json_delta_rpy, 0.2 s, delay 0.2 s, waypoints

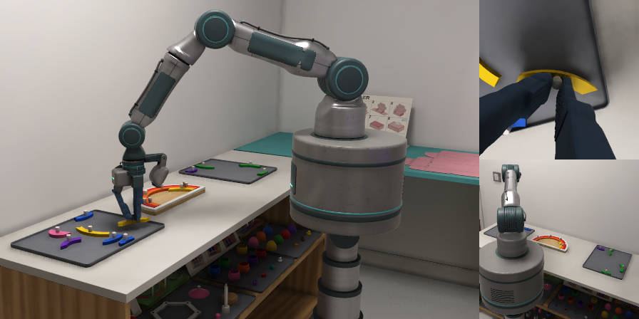R 628 171 803, 0 0 -100, -82 -57 0, 10. Base. Camera 146 1626 1332, 11 -97 -23, -99 -12 2

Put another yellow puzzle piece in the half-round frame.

{"arm": {"position": {"x": -0.3, "y": 0.1, "z": 18.7}, "rotation": {"roll": -0.1, "pitch": 0.0, "yaw": -0.5}, "grip": 0.09}, "base": {"forward": 0.1, "left": 0.5, "turn_left": 0.0}}
